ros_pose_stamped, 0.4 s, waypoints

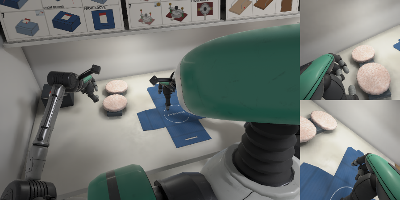R 574 -70 879, 3 6 -100, 100 -6 3, 63, tips 15 -5 124, 15 102 125, 6 43 74, -10 40 66, -21 39 60. L 642 201 923, 6 -35 -93, -99 10 -10, 18, tips 17 -24 106, 17 -70 107, 6 -44 74, -10 -40 66, -22 -39 60. Base. Camera -15 202 1406, 73 -26 -63, -33 -94 0
right_pose: {position: {x: 0.5742, y: -0.0702, z: 0.8787}, orientation: {x: -0.727, y: -0.686, z: -0.031, w: 0.009}}
right_gripper: {position: 0.0630}
right_thumb: {thumb_x: 0.0154, thumb_y: -0.0051, thumb_z: 0.1244}
right_index: {index_x: 0.0153, index_y: 0.1024, index_z: 0.1248}
right_middle: {middle_x: 0.0062, middle_y: 0.0435, middle_z: 0.0742}
right_ring: {ring_x: -0.0097, ring_y: 0.0400, ring_z: 0.0663}
right_little: {little_x: -0.0209, little_y: 0.0386, little_z: 0.0596}
left_pose: {position: {x: 0.6422, y: 0.2005, z: 0.9229}, orientation: {x: 0.653, y: -0.736, z: 0.154, w: 0.095}}
left_gripper: {position: 0.0181}
left_thumb: {thumb_x: 0.0168, thumb_y: -0.0239, thumb_z: 0.1065}
left_index: {index_x: 0.0169, index_y: -0.0701, index_z: 0.1074}
left_middle: {middle_x: 0.0060, middle_y: -0.0439, middle_z: 0.0741}
left_ring: {ring_x: -0.0096, ring_y: -0.0405, ring_z: 0.0665}
left_little: {little_x: -0.0216, little_y: -0.0394, little_z: 0.0595}
base: {forward: 0.0000, left: 0.0000, turn_left: 0.000}

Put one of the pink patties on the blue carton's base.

right_pose: {position: {x: 0.6304, y: 0.0160, z: 0.8744}, orientation: {x: -0.730, y: -0.671, z: -0.117, w: 0.053}}
right_gripper: {position: 0.0352}
right_thumb: {thumb_x: 0.0163, thumb_y: 0.0157, thumb_z: 0.1071}
right_index: {index_x: 0.0153, index_y: 0.0845, index_z: 0.1160}
right_middle: {middle_x: 0.0060, middle_y: 0.0431, middle_z: 0.0745}
right_ring: {ring_x: -0.0098, ring_y: 0.0402, ring_z: 0.0662}
right_little: {little_x: -0.0207, little_y: 0.0386, little_z: 0.0596}
left_pose: {position: {x: 0.6653, y: 0.2069, z: 0.8865}, orientation: {x: 0.653, y: -0.736, z: 0.155, w: 0.095}}
left_gripper: {position: 0.0178}
left_thumb: {thumb_x: 0.0167, thumb_y: -0.0240, thumb_z: 0.1061}
left_index: {index_x: 0.0164, index_y: -0.0702, index_z: 0.1073}
left_middle: {middle_x: 0.0060, middle_y: -0.0439, middle_z: 0.0742}
left_ring: {ring_x: -0.0096, ring_y: -0.0406, ring_z: 0.0665}
left_little: {little_x: -0.0213, little_y: -0.0396, little_z: 0.0597}
base: {forward: 0.0001, left: 0.0001, turn_left: 0.000}
